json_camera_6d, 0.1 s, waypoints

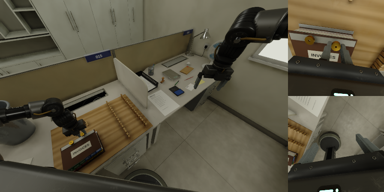R 346 -48 527, 0 69 72, 99 9 -9, 110. L -426 260 660, 0 69 72, 85 -38 37, 26. Base. Camera 776, 0 -69 -72
{"right": {"position": [0.346, -0.048, 0.527], "rotation": [0.123, -0.717, 0.686, 0.992, 0.089, -0.085], "gripper": 0.110}, "left": {"position": [-0.426, 0.260, 0.660], "rotation": [-0.529, -0.613, 0.586, 0.848, -0.380, 0.368], "gripper": 0.026}, "base": [0.000, 0.000, 0.000]}

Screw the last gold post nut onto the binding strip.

{"right": {"position": [0.347, -0.048, 0.527], "rotation": [0.123, -0.717, 0.686, 0.992, 0.088, -0.085], "gripper": 0.110}, "left": {"position": [-0.425, 0.268, 0.666], "rotation": [-0.529, -0.614, 0.586, 0.849, -0.380, 0.368], "gripper": 0.000}, "base": [0.000, 0.001, 0.000]}
